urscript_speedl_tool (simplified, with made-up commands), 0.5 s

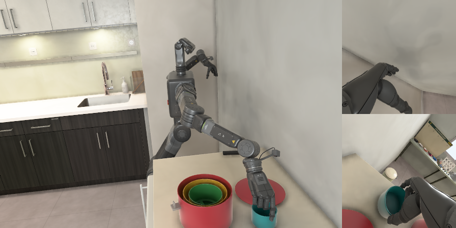R 286 661 769, 0 100 0, 16 0 -99, 57, tips 15 -3 125, 15 95 126, 6 44 67, -10 40 59, -21 40 54. L 315 449 2185, 1 100 0, -78 0 -62, 96, tips 15 12 123, 21 -106 124, 4 -106 125, -13 -107 122, -28 -104 102. Base. Camera 721, -3 33 94, 100 9 0

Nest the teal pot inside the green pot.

right: speedl(in_tool([-0.010, -0.003, -0.078, 0.00, 0.00, 0.00]), a=5)
right: rq_move(144)
right: set_thumb([0.000, 0.000, 0.000])
right: set_index([0.000, 0.000, 0.000])
right: set_middle([0.000, 0.001, -0.006])
right: set_ring([0.001, 0.003, -0.004])
right: set_little([-0.001, 0.003, -0.004])
left: speedl(in_tool([0.001, 0.000, 0.000, 0.00, 0.00, 0.00]), a=5)
left: rq_move(0)
left: set_thumb([0.000, 0.000, 0.000])
left: set_index([0.000, 0.000, 0.000])
left: set_middle([0.000, 0.000, 0.000])
left: set_ring([0.000, 0.000, 0.000])
left: set_little([0.000, 0.000, 0.000])
set_base([0.000, 0.000, 0.000])
